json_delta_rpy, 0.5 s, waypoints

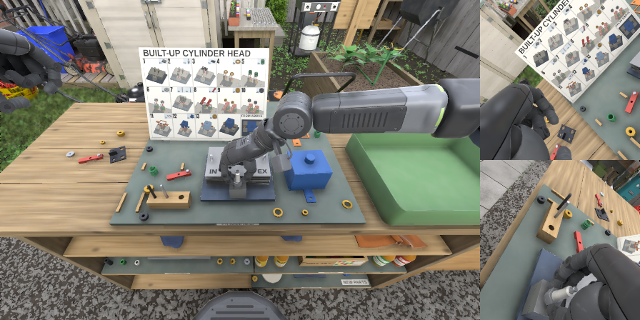R 381 4 87, 0 -1 -100, 13 99 -1, 12, tips 14 33 124, 24 62 125, 5 59 124, -10 40 60, -21 40 54. L 366 331 321, -1 1 -100, -97 26 1, 17, tips 17 -24 106, 17 -70 108, 6 -44 74, -10 -40 66, -22 -39 59. Base. Head 0 45. Camera 71 -1 495, 68 0 -73, 0 -100 0

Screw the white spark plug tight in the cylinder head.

{"right": {"position": {"x": 0.0, "y": 2.0, "z": 0.0}, "rotation": {"roll": 0.4, "pitch": -0.2, "yaw": -34.3}, "grip": 0.00, "thumb": {"thumb_x": 4.8, "thumb_y": 17.7, "thumb_z": -6.9}, "index": {"index_x": -2.0, "index_y": -11.8, "index_z": -4.0}, "middle": {"middle_x": 0.3, "middle_y": -6.2, "middle_z": -2.3}, "ring": {"ring_x": -0.9, "ring_y": 1.7, "ring_z": -3.4}, "little": {"little_x": -0.1, "little_y": 1.1, "little_z": -2.7}}, "left": {"rotation": {"roll": -0.5, "pitch": -0.3, "yaw": 0.0}, "thumb": {"thumb_x": -0.1, "thumb_y": 0.1, "thumb_z": 0.1}, "index": {"index_x": -0.3, "index_y": 0.0, "index_z": 0.0}, "middle": {"middle_x": 0.0, "middle_y": -0.2, "middle_z": -0.3}, "ring": {"ring_x": 0.0, "ring_y": -0.1, "ring_z": -0.2}, "little": {"little_x": 0.2, "little_y": 0.0, "little_z": 0.0}}, "base": {"forward": -0.5, "left": 0.1, "turn_left": 0.0}}
